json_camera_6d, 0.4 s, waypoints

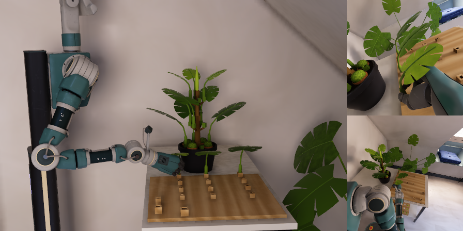R 19 206 1766, 35 38 86, 90 10 -42, 0, tips 16 38 124, 16 60 125, 7 44 67, -9 40 59, -21 40 53. Base. Camera 594, -2 -98 -19
{"arm": {"position": [0.019, 0.206, 1.766], "rotation": [0.245, -0.921, 0.304, 0.903, 0.102, -0.417], "gripper": 0.000, "thumb": [0.016, 0.038, 0.124], "index": [0.016, 0.060, 0.125], "middle": [0.007, 0.044, 0.067], "ring": [-0.009, 0.040, 0.059], "little": [-0.021, 0.040, 0.053]}, "base": [0.000, 0.000, 0.000]}

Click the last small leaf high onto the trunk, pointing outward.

{"arm": {"position": [0.020, 0.191, 1.763], "rotation": [0.244, -0.921, 0.304, 0.903, 0.102, -0.417], "gripper": 0.000, "thumb": [0.017, 0.054, 0.119], "index": [0.019, 0.045, 0.119], "middle": [0.007, 0.044, 0.063], "ring": [-0.010, 0.042, 0.057], "little": [-0.021, 0.041, 0.051]}, "base": [0.000, 0.000, 0.000]}
